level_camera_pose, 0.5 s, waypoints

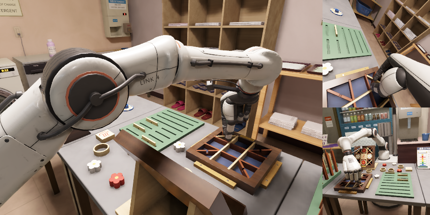R 233 366 594, 0 100 -7, 11 7 99, 0, tips 21 50 177, 23 80 178, 9 62 105, -14 57 93, -31 55 84. Base. Camera 416, -1 40 92, 100 2 0
R558592399500600493511507599000t500500500i500500500m500500500r500500500l500500500 B500500500

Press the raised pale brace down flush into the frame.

R558589398499600492511508599004t500501500i499509502l500499499
